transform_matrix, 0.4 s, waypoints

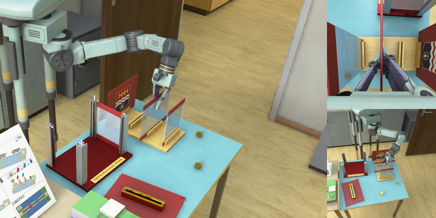R 719 -134 907, -11 -32 -94, -95 31 1, 3. Base. Camera 962 -1507 1795, -13 83 -54, 97 22 11
matrix: -0.291 -0.950 -0.111 0.719 -0.894 0.311 -0.322 -0.134 0.341 0.005 -0.940 0.907; gripper: 0.003
base: 0.000 0.000 0.000

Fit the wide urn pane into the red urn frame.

matrix: -0.292 -0.950 -0.109 0.718 -0.894 0.312 -0.322 -0.134 0.340 0.003 -0.940 1.061; gripper: 0.000
